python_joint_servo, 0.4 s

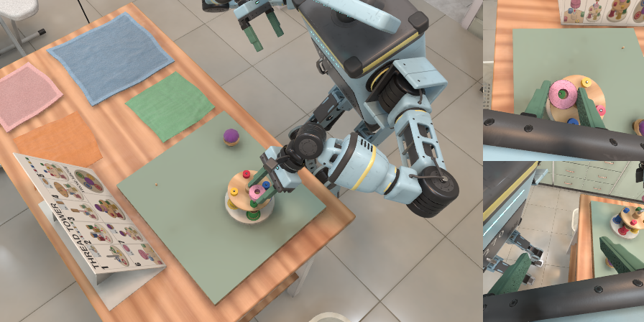R joints 101 32 -33 123 -61 89 -30, 326 -61 275, -21 74 -64, 83 48 28, 110. L joints 134 67 -91 116 -105 75 49, 555 329 178, 63 -2 -78, -4 -100 0, 42. Torso joints 416. Base. Camera 816 772 1202, -22 -46 -86, -90 43 0
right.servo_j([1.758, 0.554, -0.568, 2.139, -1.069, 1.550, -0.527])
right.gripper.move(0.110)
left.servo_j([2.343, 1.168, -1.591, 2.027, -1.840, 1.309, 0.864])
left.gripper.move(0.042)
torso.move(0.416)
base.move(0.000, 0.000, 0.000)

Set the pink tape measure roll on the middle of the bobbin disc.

left.servo_j([2.329, 1.076, -1.574, 2.063, -1.870, 1.345, 0.979])
left.gripper.move(0.033)
